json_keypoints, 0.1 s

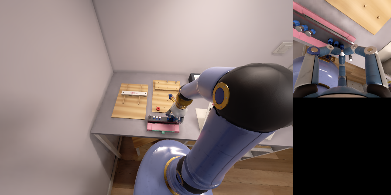R 356 9 86, 4 2 -100, 0 -100 -2, 8, tips 0 -12 132, 11 6 132, -10 5 132. Base. Head 5 52. Camera 15 157 704, 62 5 -78, 8 -100 0
{"arm": {"points": [351.4, 6.6, 205.4, 356.2, 23.1, 85.9, 356.3, -4.8, 85.3], "thumb": [0.0, -12.1, 132.0], "index": [11.0, 6.1, 131.9], "middle": [-9.9, 5.3, 132.1]}, "base": [0.0, 0.0, 0.000], "head": [0.079, 0.902]}

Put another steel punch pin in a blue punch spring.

{"arm": {"points": [351.3, 6.3, 200.6, 356.2, 18.9, 80.9, 356.2, -1.1, 80.5], "thumb": [0.0, -8.2, 129.8], "index": [5.0, 1.2, 126.9], "middle": [-2.9, 2.0, 127.3]}, "head": [0.079, 0.900]}
